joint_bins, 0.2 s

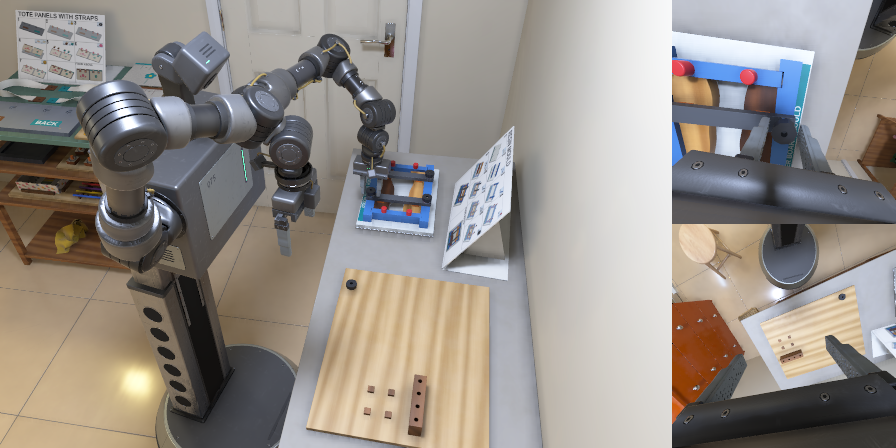R joints 161 17 -125 123 -42 52 -163, 364 -131 494, 0 0 -100, 0 100 0, 110. L joints 89 83 -118 116 -64 -12 -146, 322 521 82, 0 0 -100, -100 -6 0, 40. Torso joints 802. Base. Camera 735 -898 1282, -26 69 -67, 94 34 -1

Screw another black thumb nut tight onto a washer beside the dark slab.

128 128 128 128 128 128 128 255 124 128 133 128 127 128 193 93 128 128 128 128
